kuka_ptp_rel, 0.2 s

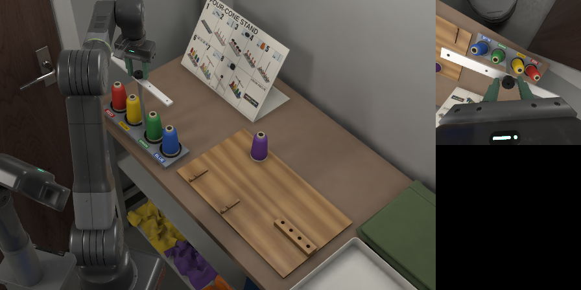R joints -17 33 64 0 82 -162, 602 98 261, 0 1 -100, 2 100 1, 39. Torso joints 418. Base. Camera -595 -490 1469, 63 18 -76, 28 -96 1

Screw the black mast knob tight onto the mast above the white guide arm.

PTP_REL {A1 0.00, A2 0.05, A3 -0.10, A4 0.00, A5 0.05, A6 0.00}
GRIP(21.7)
